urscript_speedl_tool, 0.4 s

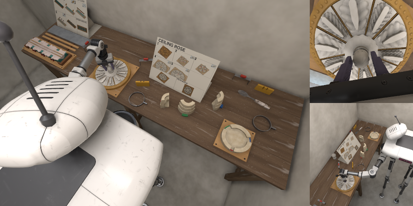R -403 885 753, 0 100 0, 98 0 18, 45. Base. Camera 965, -7 89 45, 100 7 0

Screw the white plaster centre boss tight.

speedl(in_tool([0.000, 0.000, 0.000, 0.01, 0.00, -2.05]), a=5)
rq_move(151)
set_base([0.000, 0.000, 0.000])
